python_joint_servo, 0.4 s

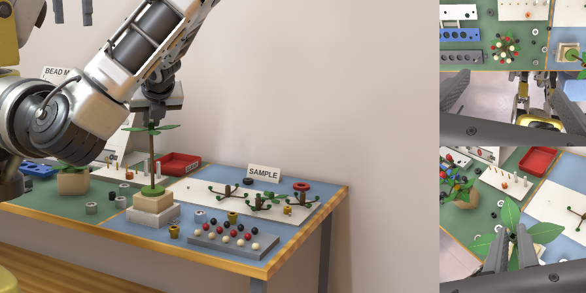R joints 145 23 -137 125 -85 11 39, 409 11 232, 37 60 -71, 85 -53 0, 13. L joints 153 40 -124 76 132 -112 31, 400 279 442, 0 0 -100, 0 -100 0, 110. Torso joints 352. Base. Camera -400 -930 527, 71 65 -28, 67 -74 0
right.servo_j([2.532, 0.406, -2.391, 2.176, -1.484, 0.189, 0.686])
right.gripper.move(0.013)
left.servo_j([2.676, 0.693, -2.160, 1.333, 2.298, -1.961, 0.534])
left.gripper.move(0.110)
torso.move(0.352)
base.move(0.000, 0.000, 0.000)

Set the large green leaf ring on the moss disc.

right.servo_j([2.278, 0.484, -2.289, 2.202, -2.059, 0.334, 1.094])
right.gripper.move(0.010)
left.servo_j([2.678, 0.693, -2.159, 1.330, 2.298, -1.964, 0.532])
torso.move(0.351)
